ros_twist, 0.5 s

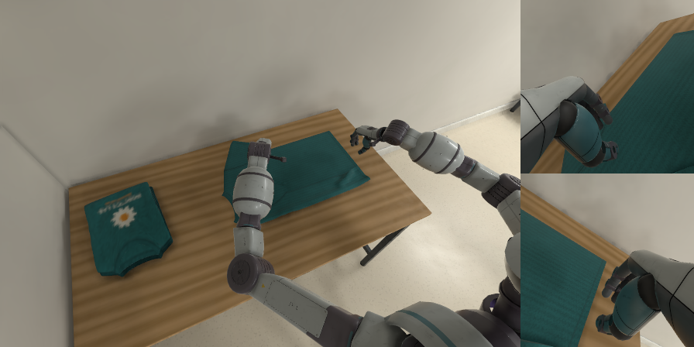R 868 -266 87, 5 0 -100, 100 2 5, 33, tips 21 31 153, 30 85 154, 6 85 155. L 946 206 86, 11 -4 -99, -91 40 -11, 33, tips 21 -31 153, 30 -84 155, 6 -85 155. Base. Camera 198 529 1080, 55 -22 -81, -34 -94 3

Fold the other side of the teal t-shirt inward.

right_twist: {linear: {x: 0.009, y: -0.017, z: 0.002}, angular: {x: 0.01, y: 0.03, z: -0.02}}
right_gripper: {position: 0.034}
right_thumb: {thumb_x: 0.000, thumb_y: 0.000, thumb_z: 0.000}
right_index: {index_x: 0.000, index_y: 0.000, index_z: 0.000}
right_middle: {middle_x: 0.000, middle_y: 0.000, middle_z: 0.000}
left_twist: {linear: {x: 0.007, y: -0.021, z: 0.010}, angular: {x: 0.02, y: 0.05, z: -0.08}}
left_gripper: {position: 0.033}
left_thumb: {thumb_x: 0.000, thumb_y: 0.000, thumb_z: 0.000}
left_index: {index_x: 0.000, index_y: 0.000, index_z: 0.000}
left_middle: {middle_x: 0.000, middle_y: 0.000, middle_z: 0.000}
cmd_vel: {linear: {x: 0.000, y: 0.000}, angular: {z: 0.000}}
